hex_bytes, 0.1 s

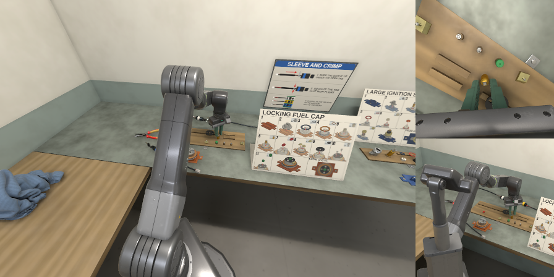R 62 594 707, 0 100 0, -87 0 -49, 19. Camera 643, 0 67 74, 100 0 0

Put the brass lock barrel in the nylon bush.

7F6803814800800800D4C
